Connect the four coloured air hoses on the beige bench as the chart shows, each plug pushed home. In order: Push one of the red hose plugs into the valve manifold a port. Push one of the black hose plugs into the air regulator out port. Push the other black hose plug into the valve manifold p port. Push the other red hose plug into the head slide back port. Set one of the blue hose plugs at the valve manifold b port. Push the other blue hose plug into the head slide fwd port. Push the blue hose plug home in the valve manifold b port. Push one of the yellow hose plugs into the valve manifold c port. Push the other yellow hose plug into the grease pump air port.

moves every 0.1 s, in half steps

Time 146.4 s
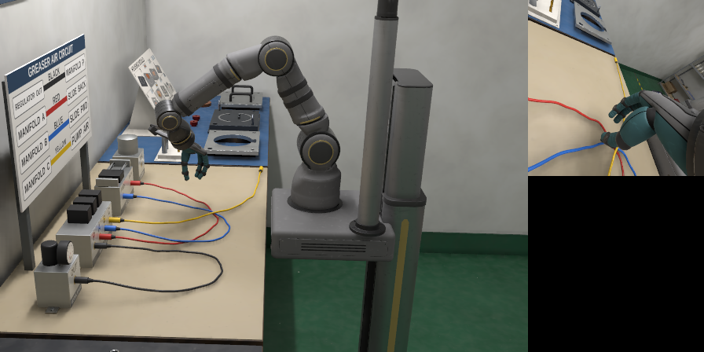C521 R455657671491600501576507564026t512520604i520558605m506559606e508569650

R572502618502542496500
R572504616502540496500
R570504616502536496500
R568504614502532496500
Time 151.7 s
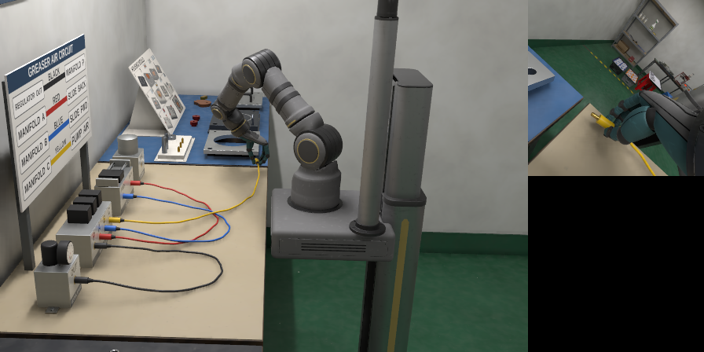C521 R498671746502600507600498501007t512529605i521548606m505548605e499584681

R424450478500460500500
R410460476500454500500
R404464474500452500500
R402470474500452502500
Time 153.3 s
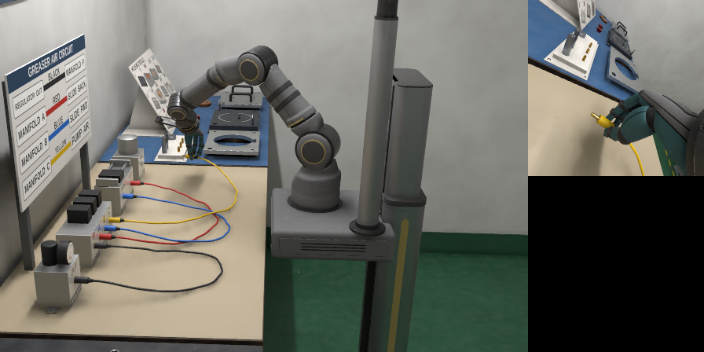C521 R447664731494600503544500590007t512529605i521548606m505548605e497579667

R445518484500452502500
R441522488500458502500
R435528491500462500500e480522514
R430526495500474500500
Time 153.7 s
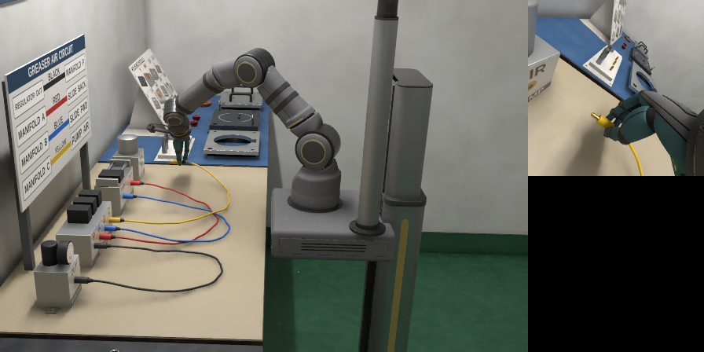C521 R437668729494600501521500598007t512529605i521548606m505548605e495580667

R432520499500484500500
R436512501500492502500
R441506502
R449502503
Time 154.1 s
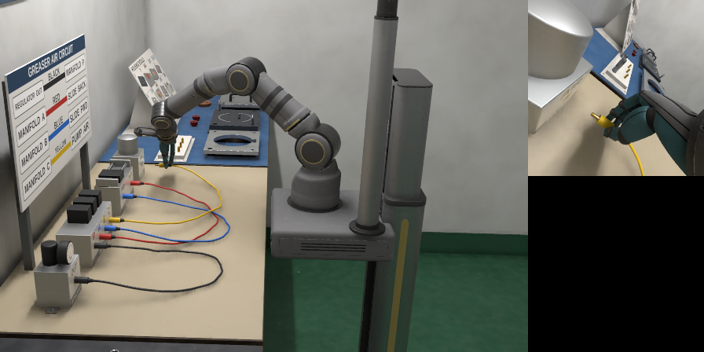C521 R426670729493600501516500599007t512529605i521548606m505548605e490587670

R456500501
R470498501
hold
hold
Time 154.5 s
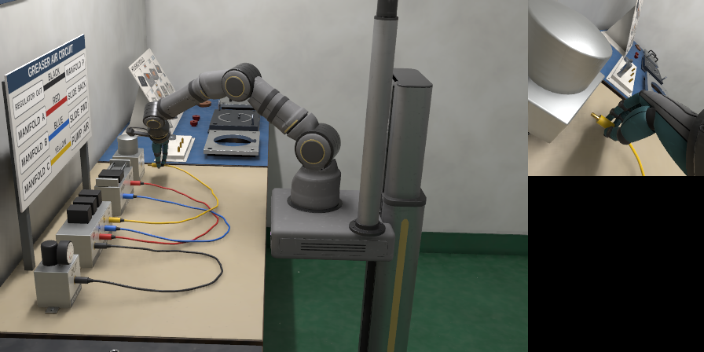C521 R421670729493600501516501599007t512529605i521548606m505548605e487591670

hold
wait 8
R490500499500502500500
R482500496500504500500
R478500496
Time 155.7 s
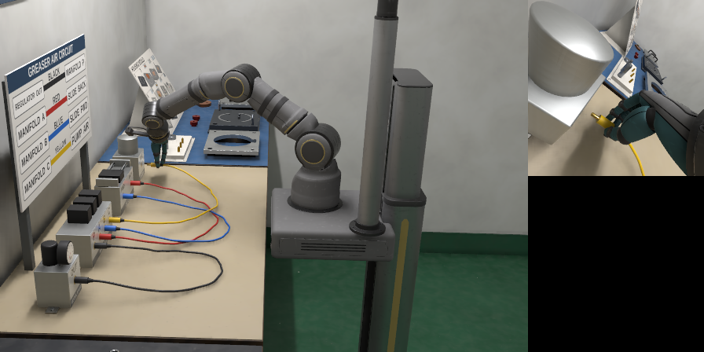C521 R420670729493600501517500599007t512529605i521548606m505548605e486592670

R478500498
R482498500
R484500500
R484500500
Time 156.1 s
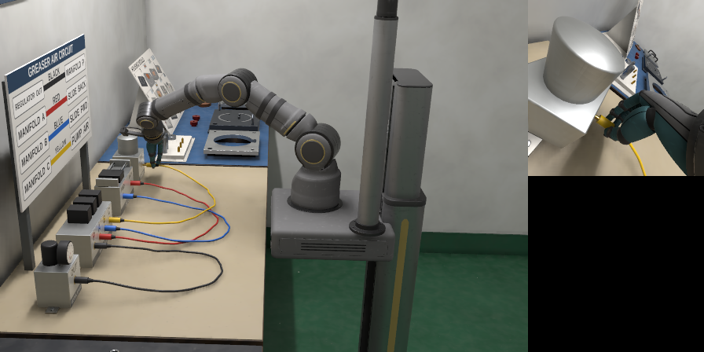C521 R417670729493600501518500598007t512529605i521548606m505548605e484595671

R484498500
R484500500
R484498498500500502500
hold
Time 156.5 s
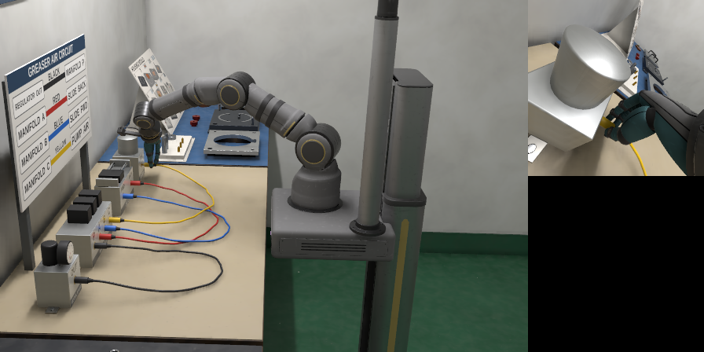C521 R415670729493600501518500598007t510529605i521548606m505549605e483597671

hold
hold
hold
R490500497t505529486i496484493m500487493
